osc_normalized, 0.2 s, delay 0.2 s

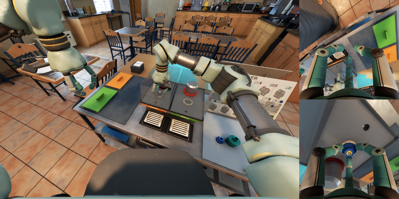R 563 -61 208, 0 0 -100, 28 96 0, 37, tips 0 -26 146, 23 14 146, -23 13 146. L 408 254 364, 1 0 -100, 37 93 0, 30, tips 0 23 147, 20 -11 147, -20 -12 147. Base. Camera 107 1 614, 69 0 -72, 0 -100 0

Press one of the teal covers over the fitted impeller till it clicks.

[0.001, 0.000, 0.154, 0.000, 0.000, 0.000, 0.50, 0.000, 0.000, 0.000, 0.000, 0.000, 0.000, 0.000, 0.000, 0.000, 0.000, 0.000, 0.000, 0.000, 0.000, 0.000, 0.58, 0.000, 0.000, 0.000, 0.000, 0.000, 0.000, 0.000, 0.000, 0.000, 0.000, 0.000, 0.000]
